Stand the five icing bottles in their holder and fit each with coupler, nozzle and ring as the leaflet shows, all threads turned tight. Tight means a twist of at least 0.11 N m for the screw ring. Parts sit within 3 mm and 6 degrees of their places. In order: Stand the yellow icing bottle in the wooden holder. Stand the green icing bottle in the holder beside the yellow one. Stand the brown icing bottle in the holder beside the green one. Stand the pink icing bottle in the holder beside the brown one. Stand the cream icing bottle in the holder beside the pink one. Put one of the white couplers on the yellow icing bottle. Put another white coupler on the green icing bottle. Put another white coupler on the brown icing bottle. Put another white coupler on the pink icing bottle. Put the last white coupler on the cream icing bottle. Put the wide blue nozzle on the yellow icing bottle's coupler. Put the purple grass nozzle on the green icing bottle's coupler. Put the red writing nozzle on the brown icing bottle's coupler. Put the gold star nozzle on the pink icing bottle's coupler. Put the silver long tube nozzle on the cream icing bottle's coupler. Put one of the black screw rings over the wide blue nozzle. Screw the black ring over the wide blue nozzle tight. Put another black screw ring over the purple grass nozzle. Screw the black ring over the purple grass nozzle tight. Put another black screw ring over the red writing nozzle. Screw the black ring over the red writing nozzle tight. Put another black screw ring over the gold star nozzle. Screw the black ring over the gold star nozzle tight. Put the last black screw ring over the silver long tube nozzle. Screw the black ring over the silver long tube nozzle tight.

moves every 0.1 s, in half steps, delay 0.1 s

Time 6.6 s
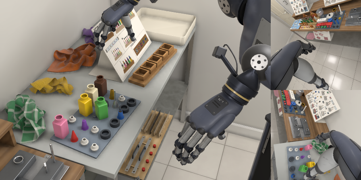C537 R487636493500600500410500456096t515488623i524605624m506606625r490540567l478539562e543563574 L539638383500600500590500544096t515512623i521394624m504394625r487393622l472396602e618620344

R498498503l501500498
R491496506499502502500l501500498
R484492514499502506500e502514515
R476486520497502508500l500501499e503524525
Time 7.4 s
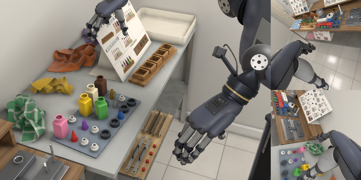C537 R478632501491600496409490461096t515488623i524605624m506606625r490540566l479539559e545573583 L539638383500600500590500544096t515512623i521394624m504394625r487393622l472396602e618620344

R448482562495512516500e508564545
R445486570495514516500e508576545
R445492577495518516500e508584540
R447500582496520514500e508590536
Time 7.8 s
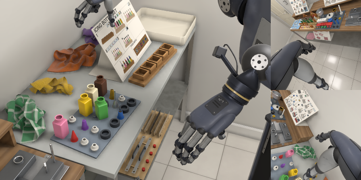C537 R466628515479598494407478470096t515488623i524605624m506606625r490540566l479539559e546589593 L539638383500600500590500544096t515512623i521394624m504394625r487393622l472396602e619620344

R446510587496520514500e509600531
R449522586497522512500e507608523
R456534583496524510500e503610511
R460548579497524505500e501614498
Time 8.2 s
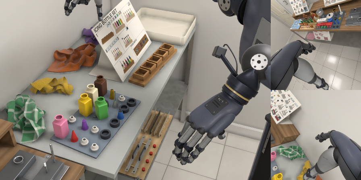C537 R454631534469595494406468486096t515488623i524605624m506606625r490540566l479539559e548612597 L539638383500600500590500544096t515512623i521394624m504394625r487393622l472396602e619620344

R465560572497524501500e498618487
R469570558498524499500e496614476
R475580548498522496500e497610467
R480586532497520493500e495608455
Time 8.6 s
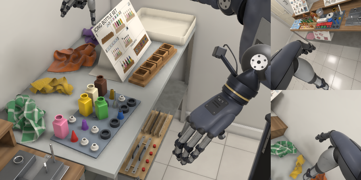C537 R447645549468595498405468504096t515488623i524605624m506606625r490540566l479539559e547637593 L539638383500600500590500544096t515512623i521394624m504394625r487393622l472396602e618620344

R485592517499520490500e493604444
R490592501498518487500e490594437
R495590485500514486500e491586431
R500588474500510486500e491576426
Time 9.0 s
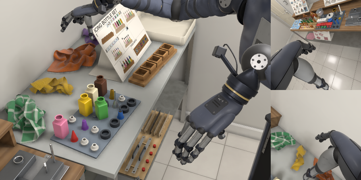C537 R444665551476597499404476517096t515488623i524605624m506606625r490540566l479539559e545658579 L539638383500600500590500544096t515512623i521394624m504394625r487393622l472396602e618620344

R502582463500508486500e492566425
R506574457500506486500e492558425
R506566452500504486500e493548428
R508558449500502486500e493538432
